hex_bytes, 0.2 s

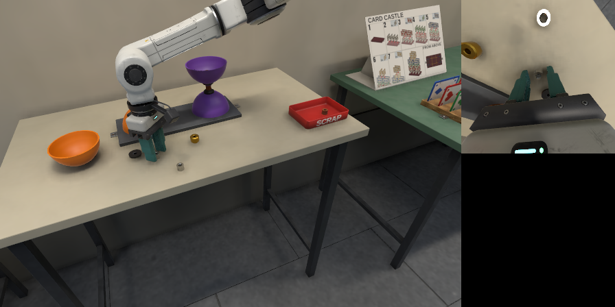R -220 441 594, 0 100 0, -36 0 -93, 36. Base. Camera 461, -3 61 79, 100 5 0

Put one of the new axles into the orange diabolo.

7FA80182E8008008009EE800800800
